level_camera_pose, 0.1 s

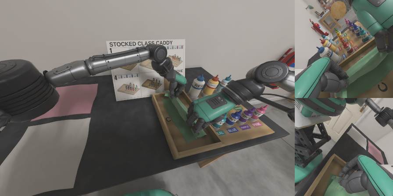R 185 308 174, -1 100 1, -97 0 -23, 0, tips 16 41 123, 22 54 125, 3 54 125, -13 49 122, -28 51 109. L 134 307 339, 0 100 1, -97 1 -23, 0, tips 13 -40 125, 21 -51 126, 3 -51 126, -13 -47 122, -28 -49 109. Base. Head -9 31. Camera 400, 2 69 72, 100 -3 0
R546577293499600501403500477000t500500500i500500500m500500500r500500500l500500500 L534577335500600501403501477000t500500500i500500500m500500500r500500500l500500500 B500500500 E500500

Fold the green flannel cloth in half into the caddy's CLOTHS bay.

R541569292499600501403499477000t501514495i498491497m501497499r500499500 L530568334500600500403500477000t504480492i499512496m501507496
